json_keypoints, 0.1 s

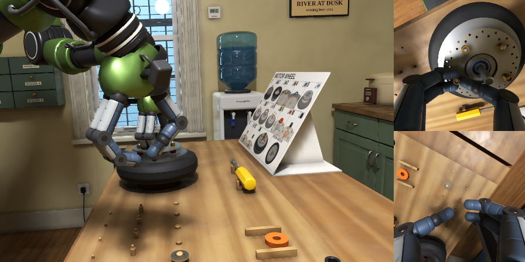R 445 -382 169, 0 0 -100, -85 -52 0, 16, tips 0 -17 130, 12 16 131, -12 16 131. L 447 -49 107, 0 0 -100, 45 89 0, 0, tips 0 8 130, 12 -8 132, -12 -8 132. Base. Camera 486 -800 284, 7 98 -18, 100 -8 -4
{"right": {"points": [444.9, -382.1, 289.0, 459.8, -372.7, 168.9, 429.3, -391.4, 169.0], "thumb": [0.0, -17.2, 129.6], "index": [11.5, 15.6, 130.6], "middle": [-11.5, 15.7, 130.8]}, "left": {"points": [446.3, -49.2, 227.0, 451.2, -40.2, 107.0, 442.3, -58.1, 107.0], "thumb": [0.0, 8.5, 129.6], "index": [11.5, -7.6, 131.5], "middle": [-11.5, -7.8, 131.5]}, "base": [0.0, 0.0, 0.000]}

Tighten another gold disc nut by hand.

{"right": {"points": [445.0, -381.9, 288.9, 460.3, -372.4, 168.8, 429.2, -391.5, 168.9], "thumb": [0.0, -16.7, 129.9], "index": [11.5, 15.5, 130.7], "middle": [-11.5, 16.0, 130.9]}, "left": {"points": [446.9, -49.9, 224.4, 452.2, -41.2, 104.4, 441.3, -58.0, 104.3], "thumb": [0.0, 5.6, 127.0], "index": [11.5, -5.3, 129.0], "middle": [-11.5, -5.5, 129.0]}, "base": [-0.1, 0.0, 0.000]}
